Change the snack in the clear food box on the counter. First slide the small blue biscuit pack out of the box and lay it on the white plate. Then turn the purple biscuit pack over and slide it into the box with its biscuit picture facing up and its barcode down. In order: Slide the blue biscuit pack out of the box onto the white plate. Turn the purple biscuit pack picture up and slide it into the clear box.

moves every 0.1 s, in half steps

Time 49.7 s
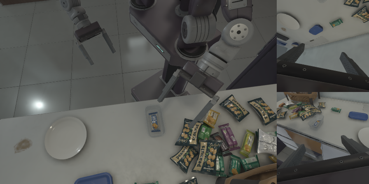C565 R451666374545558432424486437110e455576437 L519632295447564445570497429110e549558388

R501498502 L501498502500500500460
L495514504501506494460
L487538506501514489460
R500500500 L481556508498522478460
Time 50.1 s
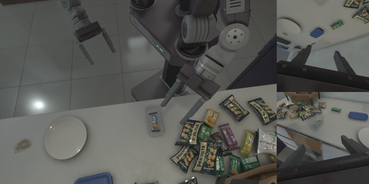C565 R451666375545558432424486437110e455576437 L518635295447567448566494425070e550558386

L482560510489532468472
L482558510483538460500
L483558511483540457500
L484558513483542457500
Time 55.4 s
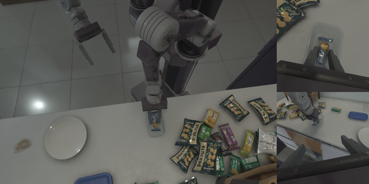C565 R451666374545558432424486437110e455576437 L509712310504590457400500491035e506589340

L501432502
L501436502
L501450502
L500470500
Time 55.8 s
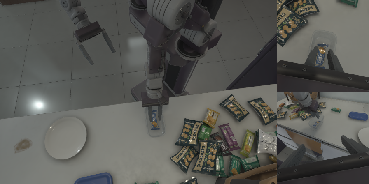C565 R451666374545558432424486437110e455576437 L509700310504590457400500491031e514577347

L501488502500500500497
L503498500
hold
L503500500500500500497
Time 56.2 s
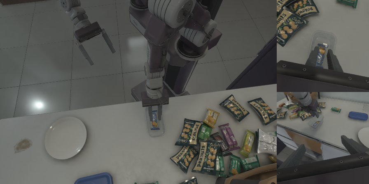C565 R451666374545558432424486437110e455576437 L509700310504590457400500491025e515576348

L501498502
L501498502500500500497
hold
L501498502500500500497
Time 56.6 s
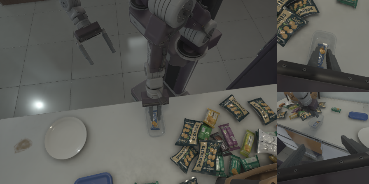C565 R451666374545558432424486437110e455576437 L509700310504590457400500491019e515576348

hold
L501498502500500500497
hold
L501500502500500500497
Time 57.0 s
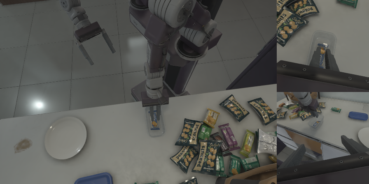C565 R451666374545558432424486437110e455576437 L509699310504590457400500491016e515575348

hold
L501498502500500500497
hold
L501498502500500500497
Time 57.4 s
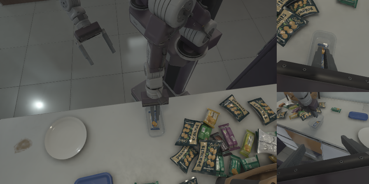C565 R451666374545558432424486437110e455576437 L509699310504590457400500491002e515575348

hold
L501500502498500501540
hold
L503498500500500500500
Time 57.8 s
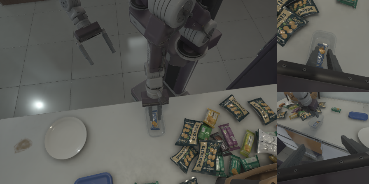C565 R451666374545558432424486437110e455576437 L509700310504590457400500491040e515576348

hold
hold
L500510503
L501530504
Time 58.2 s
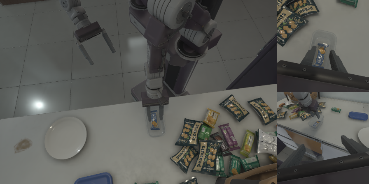C565 R451666374545558432424486437110e455576437 L509701310504590457400500491042e514576347

L501548507
L500556510498502501500
L499550508
L501540507
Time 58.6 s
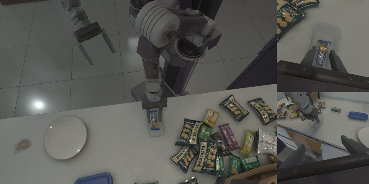C565 R451666374545558432424486437110e455576437 L508713312504590456400500492042e506587342

L502530506
L502524506
L501516504
hold
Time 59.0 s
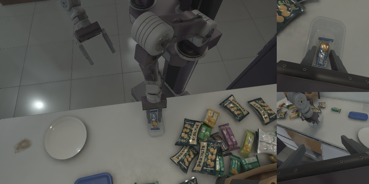C565 R451666374545558432424486437110e455576437 L509717312504590456400500492042e503593340

L501500502
L501500502500500500497
hold
hold
L501498502500500500497
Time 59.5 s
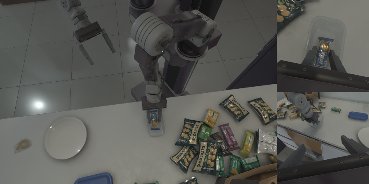C565 R451666374545558432424486437110e455576437 L509718312504590456400500492039e503593339

hold
L501498502500500500497
hold
L503498500500500500497
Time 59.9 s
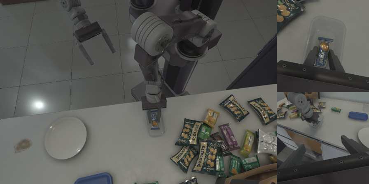C565 R451666374545558432424486437110e455576437 L509718312504590456400500492034e503593340

hold
hold
hold
L501484502
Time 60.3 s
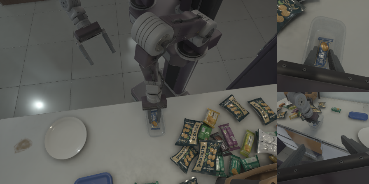C565 R451666374545558432424486437110e455576437 L509718312504590456400500492033e503593339

L502462499
L502444496
L502432493
L502436493
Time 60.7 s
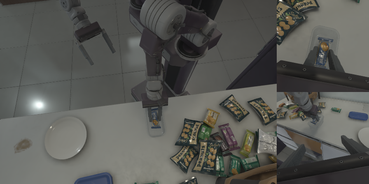C565 R451666374545558432424486437110e455576437 L509705311503590456400500492033e510582344

L502450496
L502470499
L502486499
hold
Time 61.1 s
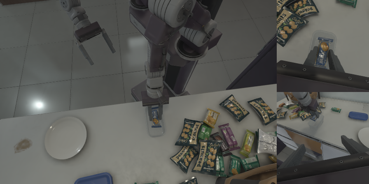C565 R451666374545558432424486437110e455576437 L509699310504590456400500492033e515575348

hold
hold
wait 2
L504498502
hold
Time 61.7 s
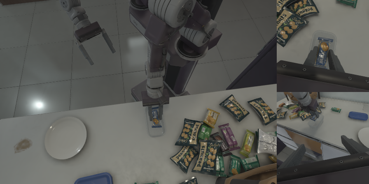C565 R451666374545558432424486437110e455576437 L509699310504590456400500492033e515575348

hold
L501498502
L493498501
L472496497
L441494494498506501500
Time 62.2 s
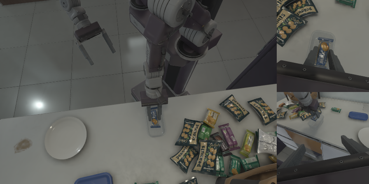C565 R451666374545558432424486437110e455576437 L507699310504590456400500492033e514576349

L407494488496516501500
L385494485494524502500
L374492484493530503500
L371492484493534503500
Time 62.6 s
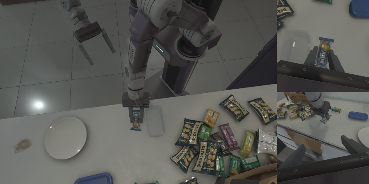C565 R451666374545558432424486437110e455576437 L483698307496588453400499507033e507579352

L370496482491536505500
L370498482491538505500
L370498482491538505500
L370500482492538506500
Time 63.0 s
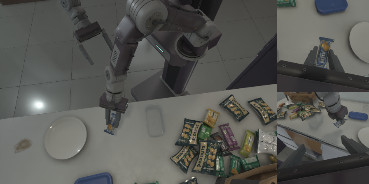C565 R451666374545558432424486437110e455576437 L455699304481585451406499533033e499587353

L370504482492536506500
L371504484491536505500
L377504484491536505500
L384508484491534505500
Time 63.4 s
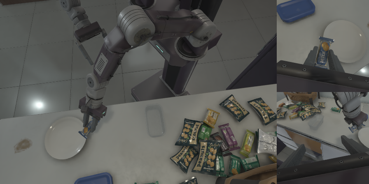C565 R451666374545558432424486437110e455576437 L428701301467582453418499557033e491599352

L395516485493530503500
L410528488494524505500
L429544488495518504500
L451550491497510503500
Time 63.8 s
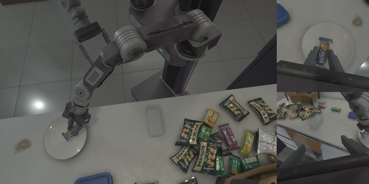C565 R451666374545558432424486437110e455576437 L408707299458580457429500570033e486617350

L475544495
L492530496
L499514498
hold
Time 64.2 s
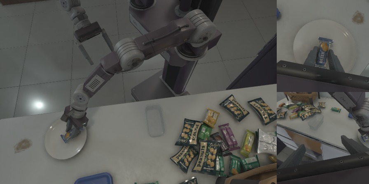C565 R451666374545558432424486437110e455576437 L404714298456579457430500571033e485628350

hold
hold
hold
L504500502500502500523
L504494502500502500525
